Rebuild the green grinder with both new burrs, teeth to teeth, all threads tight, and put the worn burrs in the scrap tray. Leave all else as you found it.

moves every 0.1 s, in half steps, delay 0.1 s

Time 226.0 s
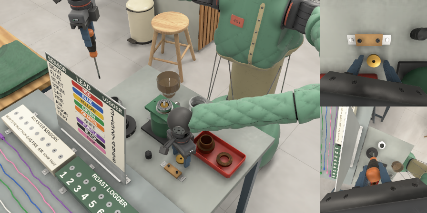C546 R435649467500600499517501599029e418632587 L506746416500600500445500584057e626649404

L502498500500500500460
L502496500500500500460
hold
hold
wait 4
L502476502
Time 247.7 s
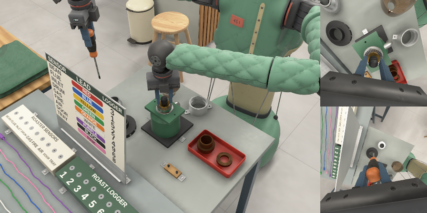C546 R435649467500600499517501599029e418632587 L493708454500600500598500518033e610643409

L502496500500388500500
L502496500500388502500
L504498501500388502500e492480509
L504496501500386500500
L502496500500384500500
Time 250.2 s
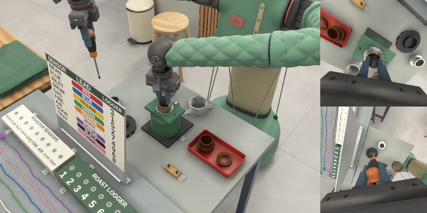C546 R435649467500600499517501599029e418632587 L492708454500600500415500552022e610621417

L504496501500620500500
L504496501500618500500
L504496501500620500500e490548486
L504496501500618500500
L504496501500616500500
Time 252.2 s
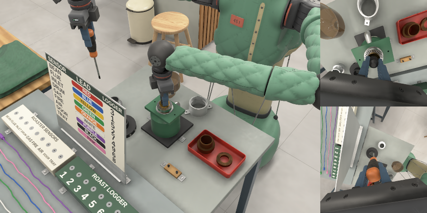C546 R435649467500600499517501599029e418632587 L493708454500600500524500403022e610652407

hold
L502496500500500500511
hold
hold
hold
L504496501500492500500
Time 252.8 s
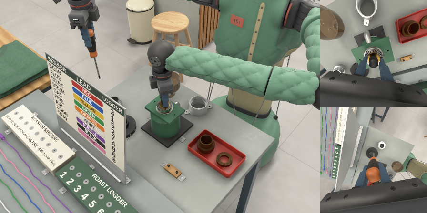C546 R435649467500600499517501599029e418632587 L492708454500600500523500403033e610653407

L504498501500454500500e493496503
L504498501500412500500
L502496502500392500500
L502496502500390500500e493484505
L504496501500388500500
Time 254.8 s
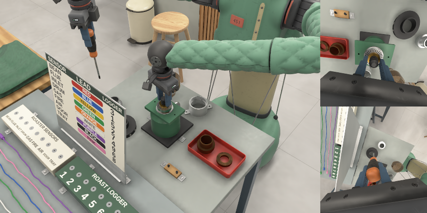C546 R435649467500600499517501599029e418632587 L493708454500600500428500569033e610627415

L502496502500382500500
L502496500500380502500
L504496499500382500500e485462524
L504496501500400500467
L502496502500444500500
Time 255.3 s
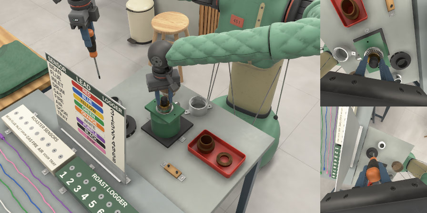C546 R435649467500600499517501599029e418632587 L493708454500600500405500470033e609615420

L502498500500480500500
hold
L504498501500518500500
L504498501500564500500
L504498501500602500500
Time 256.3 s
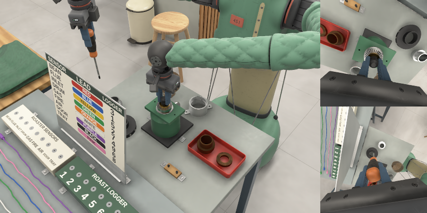C546 R435649467500600499517501599029e418631587 L492708454500600500422500562022e610623416

L504498501500620500500
L504498501500620500500
L504498501500620500500e490548486
L504498501500618500500
L504498501500614500500
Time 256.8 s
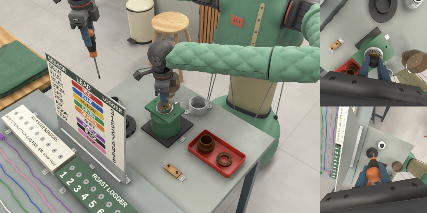C546 R435649467500600499517501599029e418632587 L492708454500600500518500598022e611633412

L504498501500612500500e492538490
L504498501500612500500
L504498501500614500500
L504498501500612500500e493536493
L504498501500614500500
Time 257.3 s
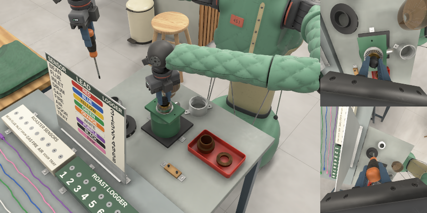C546 R435649467500600499517501599029e418632587 L492708454500600500593500536022e610642409

L504498501500614500500
L504498501500614500500e491534494
L504498501500614500500
L504498501500612500500
L504498501500614500500e491532496
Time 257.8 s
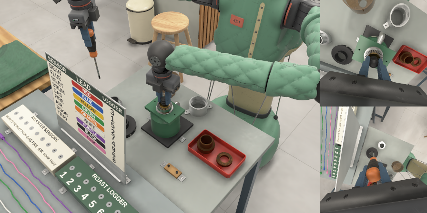C546 R435649467500600499517501599029e418632587 L492708454500600500581500441022e610648408

L504498501500618500500
L502498500500588502500
L502498500500544502500
hold
hold
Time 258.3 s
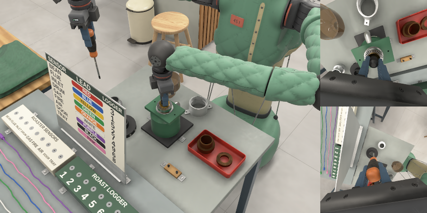C546 R435649467500600499517501599029e418632587 L493708454499600500524500403023e610653407

L502498500500502500511
hold
hold
L504498501500500500500
L504496501
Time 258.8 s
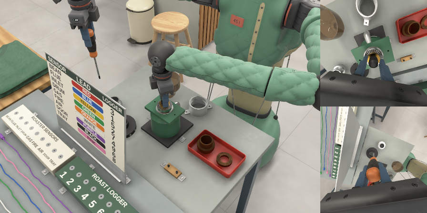C546 R435649467500600499517501599029e418632587 L492709454500600500523500403034e610653407

L504496501500470500500e491492504
L502496502500426500500
L502496502500394500500
L502496500500386500500
L504496499500386500500e493486505
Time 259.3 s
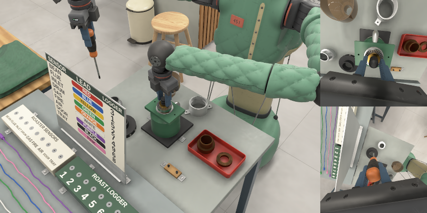C546 R435649467500600499517501599029e418632587 L492709454500600500570500428034e610650408

L504496501500382500500
L504498503500382500500
L502498502500386500500e491484506
L502496500500400502466
L502496500500440502500
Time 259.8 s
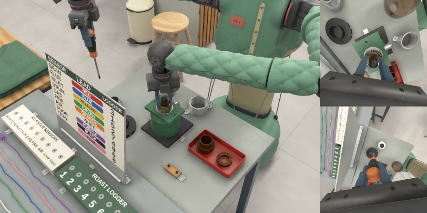C546 R435649467500600499517501599029e418632587 L492709454500600500597500523034e610644409

hold
hold
L504496501500500500500
hold
L504498501500514500500
L504498501500556500500
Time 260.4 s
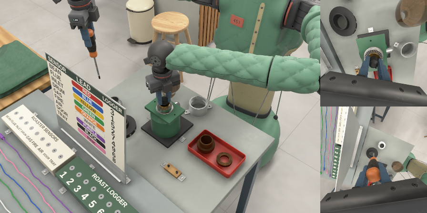C546 R435649467500600499517501599029e418632587 L492709454500600500592500539023e610642409

L504498501500596500500e491528496
L504498503500614500500
L504498503500620500500
L504498501500618500500e489532496
L504498501500616500500
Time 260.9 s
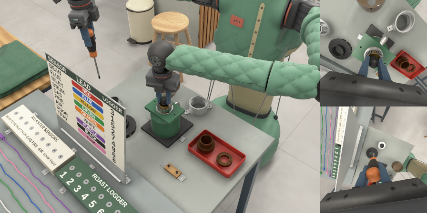C546 R435649467500600499517501599029e418632587 L492709454500600500590500456024e610647408

L504498501500616500500
L504498501500614500500
L502498500500582500500e490524498
L502498500500538500500
hold
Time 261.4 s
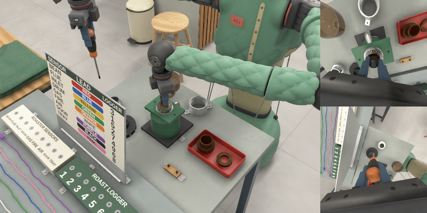C546 R435649467500600499517501599029e418632587 L493708454500600500525500403023e610653407

hold
L504498501500502502511
hold
hold
hold
L502496500500498500500
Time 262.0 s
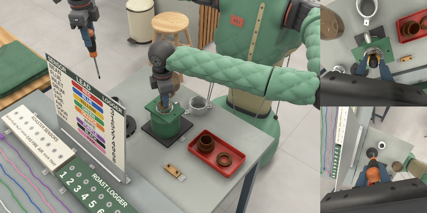C546 R435649467500600499517501599029e418632587 L493709454500600500523500403034e610653407

L502496500500464500500
L502496500500420500500e491490504
L502498502500394500500
L502496502500388500500
L504496501500388500500e493486505
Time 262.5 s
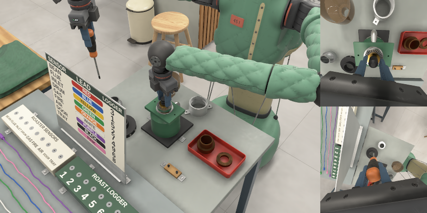C546 R435649467500600499517501599029e418632587 L493709454500600500565500424034e610650408

L504496499500386500500
L502498500500386500500
L502498502500388500500e495484505
L502496500500388502500
L504496501500384502500
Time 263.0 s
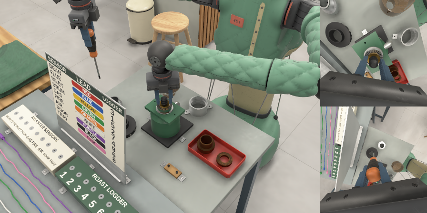C546 R435649467500600499517501599029e418632587 L493709454500600500599500514034e610644409

L504498501500388500500e493482507
L502496500500388500500
L502496500500386500500
L504496501500386500500e492478509
L504496501500386502500
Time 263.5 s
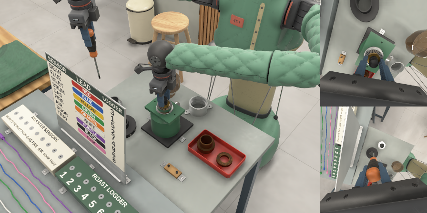C546 R435649467500600499517501599029e418632587 L493709454500600500538500593034e610637411

L502496500500382502500e490472512
L502498500500382500500
L502496500500378500500
L504498503500382500500e489472514
L504496503500382500500
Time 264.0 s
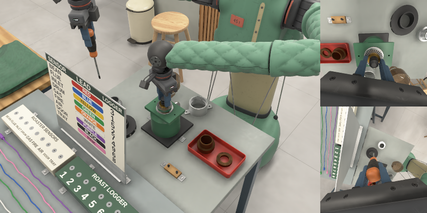C546 R435649467500600499517501599029e418632587 L492709454500600500438500579034e610628414

L502496500500382500500
L502496500500382500500e486466520
L502496500500380502500
L504496501500394502466
L504498501500434500500
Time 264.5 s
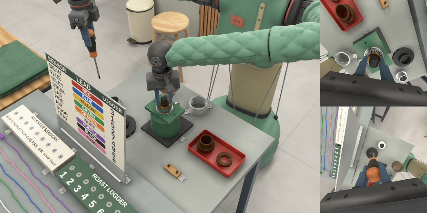C546 R435649467500600499517501599029e418632587 L492709454500600500401500484034e609616420

hold
L504498501500496500500
L504498501500510500500
L504498501500552500500
L504498501500594500500e494548478
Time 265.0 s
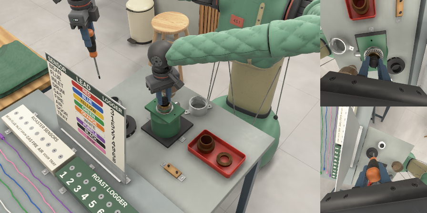C546 R435649467500600499517501599029e418632587 L492709454500600500409500458023e609613421

L504498503500618500500
L504498503500622500500
L504498503500622500500e492556476
L504498501500626500500
L504498501500620500500
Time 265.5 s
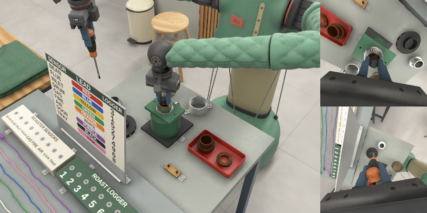C546 R435649467500600499517501599029e418632587 L492708454500600500413500550024e610624416

L502500500500622500500e493550482
L502500500500622500500
L502500500500624500500
L504498501500618500500e494546487
L504498501500616500500
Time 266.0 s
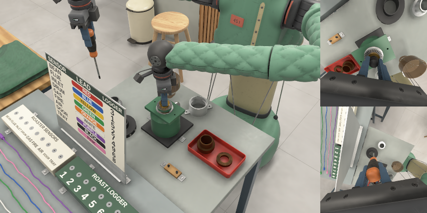C546 R435649467500600499517501599029e418632587 L493708454500600500502500600023e610634412

L504498501500616500500
L502500502500618500500e492540490
L502500502500616500500
L502500502500616500500
L504498503500618500500e491536494
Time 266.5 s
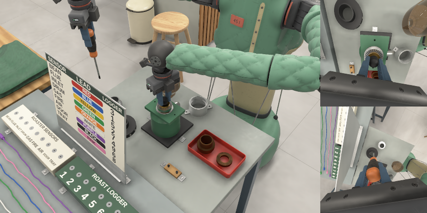C546 R435649467500600499517501599029e418632587 L493709454500600500586500551023e610641409

L504498501500618500500
L504498503500616500500
L504498501500616500500e489532496
L504498501500616500500
L504498501500616500500
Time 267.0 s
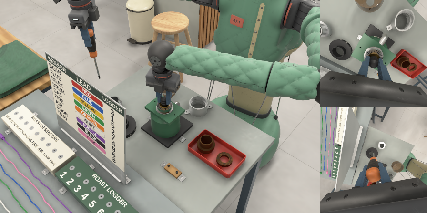C546 R435649467500600499517501599029e418632587 L492709454500600500588500453024e610648408

L504500501500616500500e488532498
L502500500500598500500
L502500500500552500500
hold
hold
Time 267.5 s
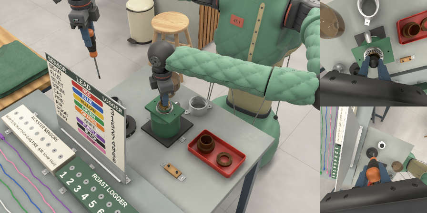C546 R435649467500600499517501599029e418632587 L492709454500600500524500403023e610653407

L504498501500500500511
hold
hold
hold
L502496502500496500500
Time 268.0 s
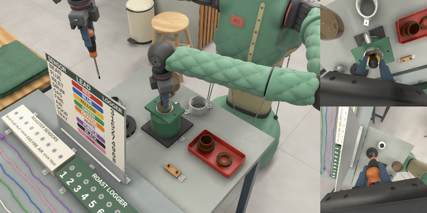C546 R435649467500600499517501599029e418632587 L493709454500600500523500403034e610653407

L502496502500460500500
L502498500500416500500e491490504
L502498500500392500500
L502496500500388502500
L504496501500386500500e493486505
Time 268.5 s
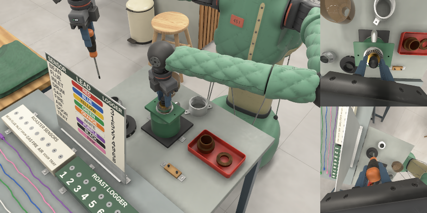C546 R435649467500600499517501599029e418632587 L492709454500600500566500425034e610650408

L504496501500388500500
L502496500500386500500
L502498500500388500500e491486506
L502498500500388500500
L504496503500388502500
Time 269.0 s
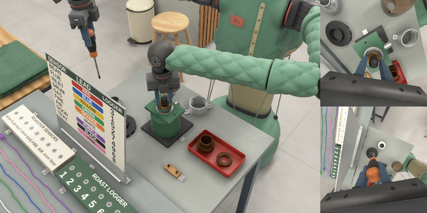C546 R435649467500600499517501599029e418632587 L492709454500600500598500518034e610644409

L504496501500386502500e490480508
L504496501500384500500
L502496500500384500500
L504498501500386500500e490482508
L502496500500388502500
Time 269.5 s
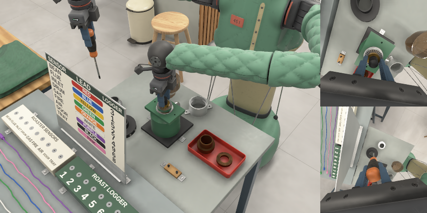C546 R435649467500600499517501599029e418632587 L493709454500600500536500593034e610637411

L502496500500384500500e490474512
L502496500500384500500
L504496501500384500500
L504496501500380502500e489470514
L504498501500380500500
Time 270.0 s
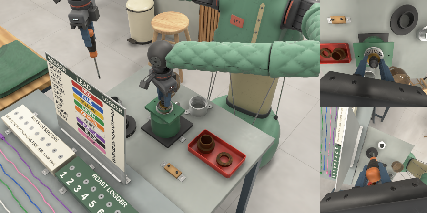C546 R435649467500600499517501599029e418632587 L493709454500600500439500579034e610629414

L502496500500382500500
L502498502500382500500e484468519
L502496500500382500500
L504496501500394500466
L504496501500432500500
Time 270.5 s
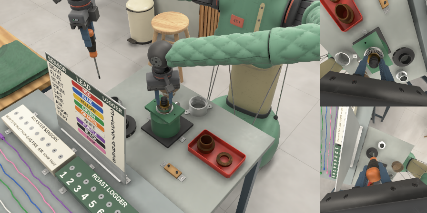C546 R435649467500600499517501599029e418632587 L492709454500600500401500484034e609617419

hold
L504498501500496500500
L504498501500510500500
L504498501500552500500
L504498501500594500500e494546478
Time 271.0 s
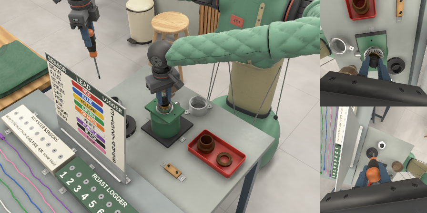C546 R435649467500600499517501599029e418632587 L492709454500600500409500458023e609614421

L504498503500616500500
L504498503500622500500
L504498503500622500500e494554478
L504500501500622500500
L504500501500620500500
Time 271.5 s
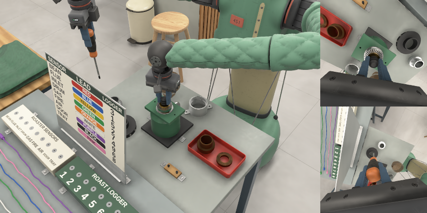C546 R435649467500600499517501599029e418632587 L492709454500600500413500550023e610624415

L504500501500620500500e493550482
L502500500500622500500
L502500500500620500500
L502500500500618500500e492544488
L502498500500618500500
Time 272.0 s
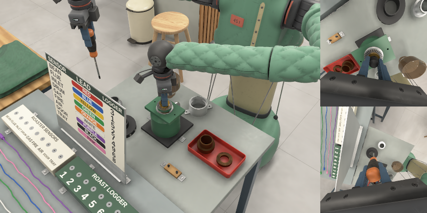C546 R435649467500600499517501599029e418632587 L493709454500600500499500600023e610634412

L504498501500618500500
L504498501500616500500e489540492
L504498501500614500500
L502498502500618500500
L504498503500618500500e489538494
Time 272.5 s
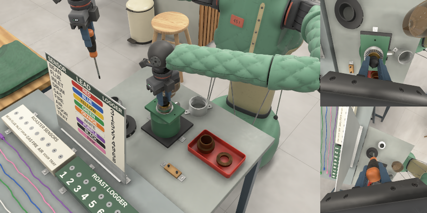C546 R435649467500600499517501599029e418632587 L493709454500600500585500553023e610642409

L504500503500618500500
L504498501500614500500e491530496
L504498501500614500500
L504498501500618500500
L504500501500614500500e491530496
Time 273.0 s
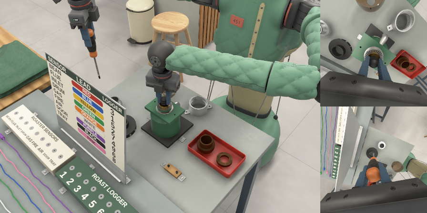C546 R435649467500600499517501599029e418632587 L492709454500600500589500454024e610648408

L502500500500614500500
L504500501500600500500
L504498501500558500500
hold
L502498500
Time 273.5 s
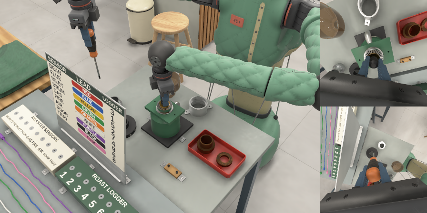C546 R435649467500600499517501599029e418632587 L493709454500600500525500403023e610654407

hold
L502498500500500500511
hold
hold
hold
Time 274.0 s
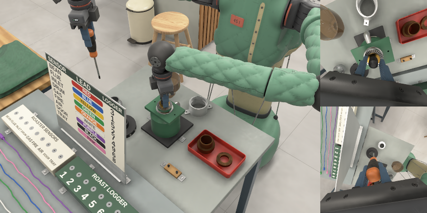C546 R435649467500600499517501599029e418632587 L493709454500600500523500403034e610654407

L504496501500484500500
L504496501500442500500e495490503
L502498500500406500500
L502496502500388502500
L502498502500386500500
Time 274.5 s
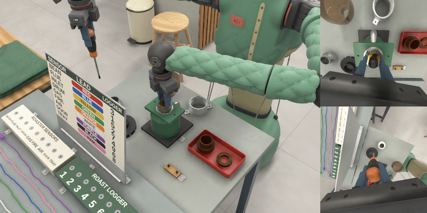C546 R435649467500600499517501599029e418632587 L493709454500600500565500424034e610651407

L504496501500386500500e493486505
L502496500500388500500
L502496500500388500500
L504498501500388500500e495484505
L504498501500388500500
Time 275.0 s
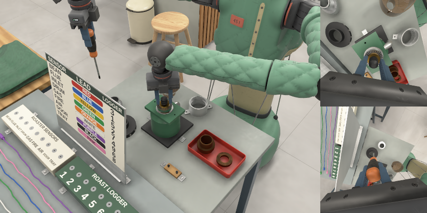C546 R435649467500600499517501599029e418632587 L492709454500600500599500515034e610646408

L502496500500386502500
L502498500500386500500e493482507
L504496501500384500500
L504496501500386500500
L504496501500386500500e492478509
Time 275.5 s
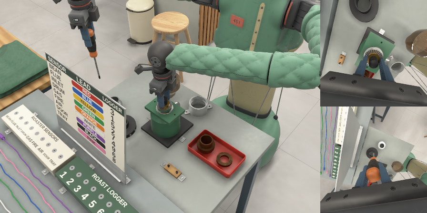C546 R435649467500600499517501599029e418632587 L493709454500600500538500592034e610638410

L502496500500388502500
L502496500500386500500
L502496500500384500500e490474512
L502496500500382500500
L504496503500382500500
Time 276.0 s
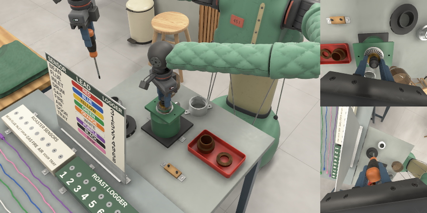C546 R435649467500600499517501599029e418632587 L493709454500600500440500580034e610630413

L504498503500380500500e487470516
L502498500500382500500
L502496500500382500500
L502496500500380500500
L504496501500406500466e484472519
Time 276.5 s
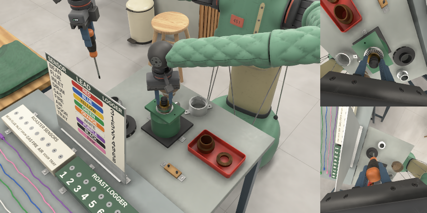C546 R435649467500600499517501599029e418632587 L493709454500600500401500486034e609620418

L504498501500452500500
hold
hold
hold
hold
L504498501500526500500
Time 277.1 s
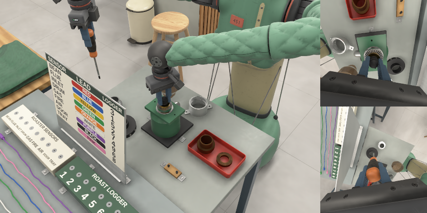C546 R435649467500600499517501599029e418632587 L492709454500600500411500455023e609615421

L504498501500572500500
L504498501500608500500
L504498503500620500500
L504498503500622500500e494552478
L504498503500624502500
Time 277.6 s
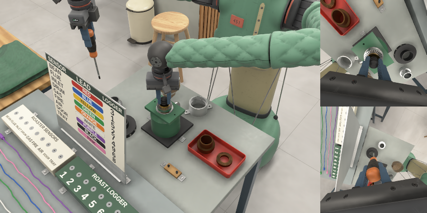C546 R435649467500600499517501599029e418632587 L492709454500600500401500516023e610622417

L504498503500624500500
L504498501500622500500e493550482
L502498500500620500500
L502500500500620502500
L502500500500616502500e492544488
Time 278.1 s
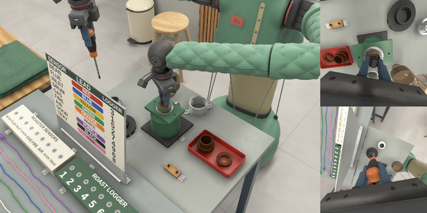C546 R435649467500600499517501599029e418632587 L493709454500600500468500595023e610632412

L502500500500614500500
L502498500500616500500
L504498501500616500500e492540490
L504498501500618500500
L504498503500616500500
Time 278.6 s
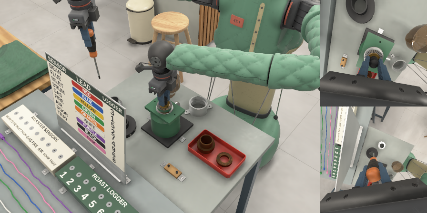C546 R435649467500600499517501599029e418632587 L493709454500600500564500577023e611640410

L502498502500616500500e489532496
L504500503500614500500
L504498503500618500500
L504498503500614500500
L504498501498614500500e491530496
